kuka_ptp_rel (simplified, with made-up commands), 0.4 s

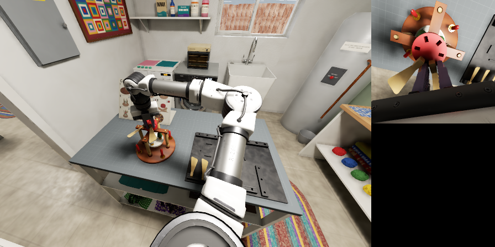R joints 18 110 -86 102 -74 90 55, 655 284 1031, 8 -1 -100, 50 -87 5, 19. Torso joints 642. Base. Camera 252 18 1441, 73 16 -66, 21 -98 0

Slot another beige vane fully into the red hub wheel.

PTP_REL {A1 0.29, A2 1.26, A3 1.50, A4 -0.56, A5 1.50, A6 1.29, A7 0.10}
GRIP(25.8)
